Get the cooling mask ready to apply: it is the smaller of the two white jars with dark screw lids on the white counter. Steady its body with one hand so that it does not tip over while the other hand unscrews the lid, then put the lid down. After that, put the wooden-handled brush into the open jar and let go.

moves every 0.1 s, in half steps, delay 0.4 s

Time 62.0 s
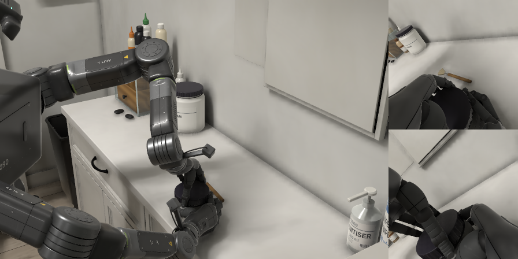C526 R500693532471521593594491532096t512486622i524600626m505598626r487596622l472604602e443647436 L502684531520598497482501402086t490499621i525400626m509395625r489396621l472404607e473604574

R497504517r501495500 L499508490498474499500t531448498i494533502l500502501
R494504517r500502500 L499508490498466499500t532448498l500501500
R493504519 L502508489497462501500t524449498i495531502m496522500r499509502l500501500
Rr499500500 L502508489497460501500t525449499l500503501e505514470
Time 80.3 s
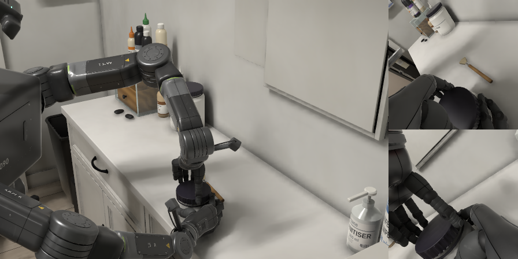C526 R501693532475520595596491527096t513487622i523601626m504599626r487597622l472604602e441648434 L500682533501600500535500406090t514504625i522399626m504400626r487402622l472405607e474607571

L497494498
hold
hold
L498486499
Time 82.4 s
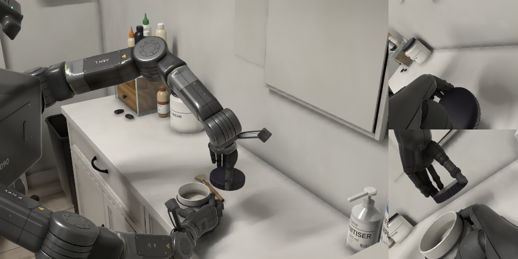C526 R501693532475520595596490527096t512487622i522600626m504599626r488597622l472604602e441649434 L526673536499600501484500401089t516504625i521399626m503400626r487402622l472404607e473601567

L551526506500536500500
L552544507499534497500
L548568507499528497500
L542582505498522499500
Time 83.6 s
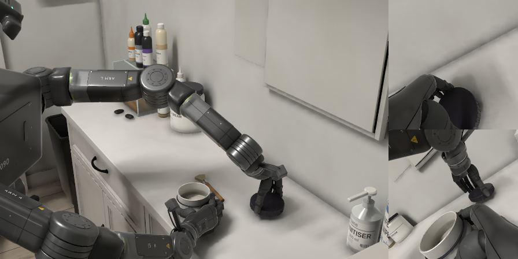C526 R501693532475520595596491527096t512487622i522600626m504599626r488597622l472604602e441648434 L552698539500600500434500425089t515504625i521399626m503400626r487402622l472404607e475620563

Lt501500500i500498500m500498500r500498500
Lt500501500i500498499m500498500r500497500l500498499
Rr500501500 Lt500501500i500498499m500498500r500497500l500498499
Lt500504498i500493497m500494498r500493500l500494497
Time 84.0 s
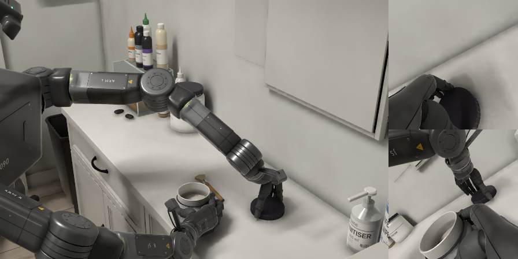C526 R501693532475520595596490527096t512487622i522600626m504599626r488597622l472604602e441649434 L553700539500600500434500425091t514506625i521399626m503400626r487402622l472404606e475621563

Lt501507497i500488495m500493498r500490498l500491495
Rr501497501 Lt501508496i500486493m501494498l500492495
Lt500504499i500494497
Rr501496500 Li500500499l500497498
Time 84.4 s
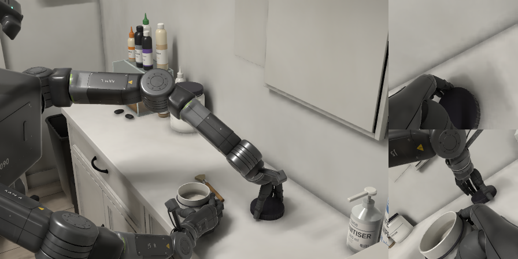C526 R501693532475520595596491527096t512487622i523601626m504599626r487598622l472604602e441649434 L553701539500600500434500425096t514509624i521398625m503397626r487399622l472402605e475621562

Rr500495500 Lt500499500l499496497
Rr500497500 Li500499499
Rr500502500
hold
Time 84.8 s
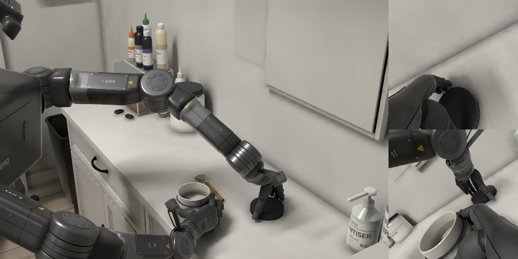C526 R501693532475520595596491527096t512487622i523601626m504599626r488597622l472604602e441649434 L552701539500600500434500425096t515516621i521390623m504391624r487390620l473395602e475622562

Rt500556499r500499500
Rr500494501
L497496501
Rr500499500 L497494501
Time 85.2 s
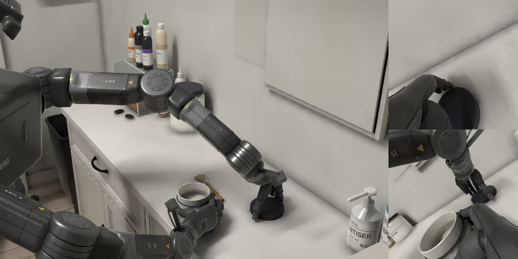C526 R501693532475520595596491527096t512487622i523601626m504599626r487597622l472604602e441649434 L552701539500600500434500425096t515515621i521394624m504390624r487390620l472394601e475622562

L498486499
Rr500498500 L498474499
L498452499
Rt499556499r500499500 L497432501
L497422498
L497426498
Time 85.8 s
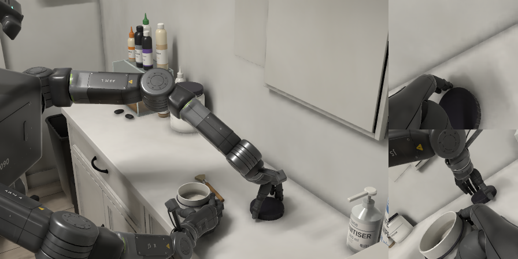C526 R501693532475520595596490527096t513487622i523601626m504599626r487597622l472604602e441649434 L552699539500600500434500425096t515515621i521394624m504390624r487390620l472394601e475620563

L498444499
L498464499
L498482499
hold
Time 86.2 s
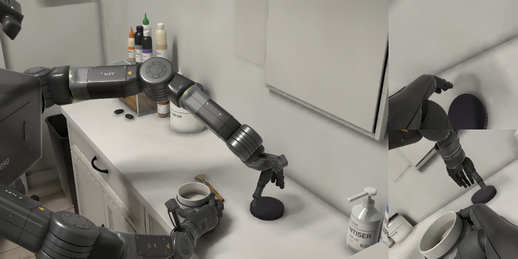C526 R501693532475520595596490527096t513487622i523601626m504599626r487597622l472604602e441649434 L552686539501600500434500425096t515515621i521394624m504390624r487390620l472394601e475611566

hold
hold
Li499497498m500507500r500501500
Lt500499501i498498499m500534496r500522502l500507503
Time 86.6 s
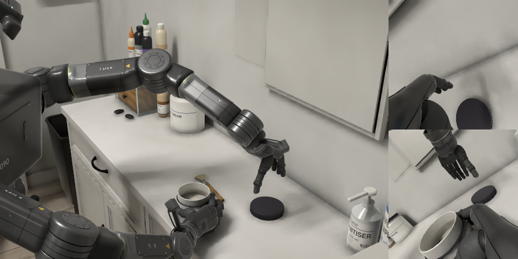C526 R501693532475520595596490527096t513487622i523601626m504599626r487597622l472604602e441649434 L552680539500600500434500425096t515515621i521394624m504390624r487390620l472393601e474609567

Lt500498502i496499499m501556476r501555488l503538506
Lt500497502i496499499m502552458r502563462l506562485
Lm501530458r502543449l506555457
Li498497499r501515461l503527457
hold
Lm500501497r501500495l500500492
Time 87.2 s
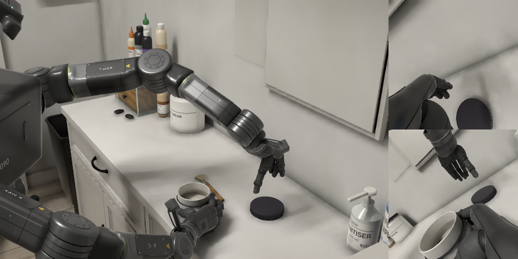C526 R501693532475520595596490527096t513487622i523601626m504599626r487597622l472604602e441649434 L552680539500600500434500425082t515515622i518397625m505438610r488432615l474420609e474609567

L496496500500502500500t500497501i500503501r501500498l500499495
L489496502502504501500t500491502i500510502
L480496509503506502500t500489501i500512501
L460494518505512503500t500489501i500512498
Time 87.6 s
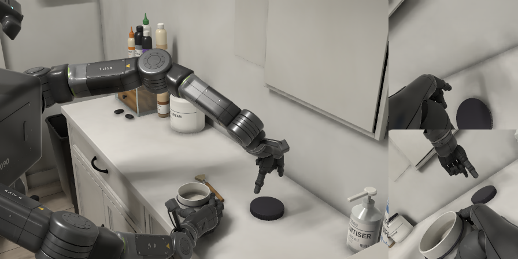C526 R501693532475520595596490527096t513487622i523601626m504599626r487597622l472604602e441649434 L552680539500600500434500425072t515513623i515395624m506456576r489460568l478462564e474609567

L441494526507520507500t500491498i500510492e490480565
L425494533511524509500t500490493i500511485e483482579
L418498536511528509500t500488485i501511485
L418510536512528510500t500489484i501510490
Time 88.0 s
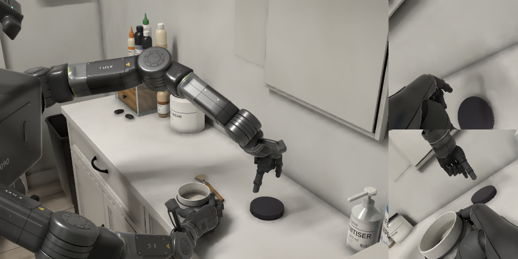C526 R501693532475520595596490527096t513487622i523601626m504599626r487597622l472604602e441649434 L550679541499600502432501427056t515503625i515407626m506457575r490460566l478461560e474606572

L419526534512528510500t500491489i501510497e480508565
L430536529511524509500t501489495i501506499e485522554
L445540524507518507500t501490499i500505500e488524542
Rt498556500m503484501r501500500 L463532514504512505500t500495498i501508497m500500498r500500499l501500499e493514522
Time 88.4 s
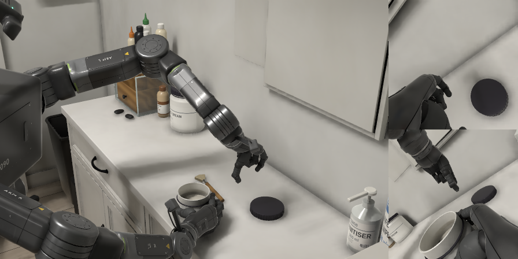C526 R501693532475520595596490527096t513487622i523601626m504599626r487597622l472604602e441649434 L534679548495599510419502441033t516488614i516423609m506457575r490460566l478461560e469602588

L477520507503506502500t500503500i500502500m501500500l501500500
L489508502502502501500t500501500
Rm502484500r500498500 Lt500499500i500501500
Lt501488496i502511495m500500498r500500498l500500498
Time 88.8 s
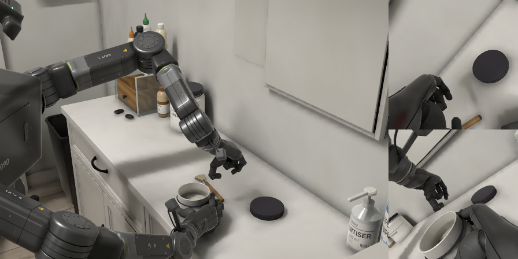C526 R501693532475520595596490527096t513487622i523601626m504599626r487597622l472604602e441649434 L521687554492598518411500455017t517476607i517431608m506457575r490460566l478461559e467606598

Lt501499500i500499500m499500500r500500501l500500501
Rr500502500 L498498499t500501501r500500501l500500501
L496504502t500504502
Rr500500501 L494514506
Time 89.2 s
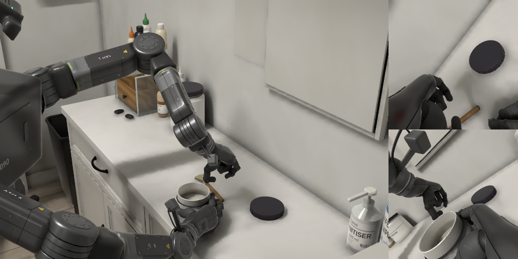C526 R501693532475520595596490527096t513487622i523600626m505599626r488597622l472604602e441649434 L519689555491598519410500456015t516476606i517434607m507457574r490460566l479461559e466606598

Rr500494501 L492532509502500501500e501526506
L490544512e502542508
L493550512e501544510
L493546507e502534504
